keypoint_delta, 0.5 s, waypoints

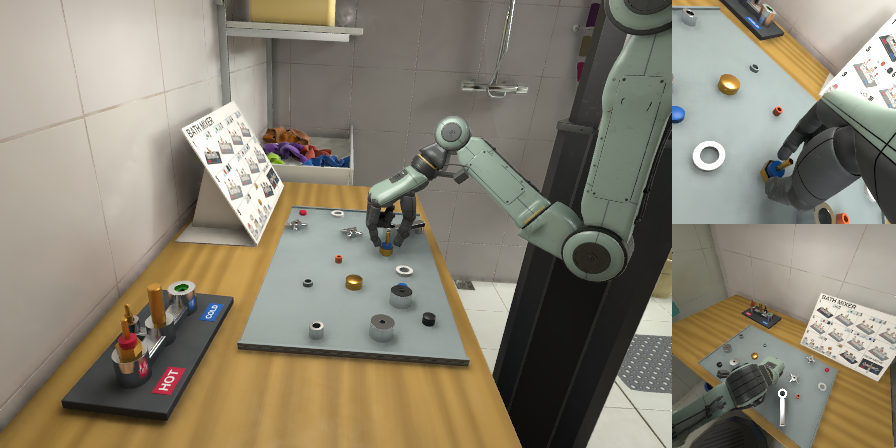R 135 408 834, 0 100 0, -99 0 -10, 14, tips 20 32 149, 21 78 151, 8 52 89, -14 48 80. Base. Camera 456, 2 41 91, 100 -5 0

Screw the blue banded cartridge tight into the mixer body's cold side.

R500506500486500499514500502t500508499i500490499m499500500r500500499 B500500500
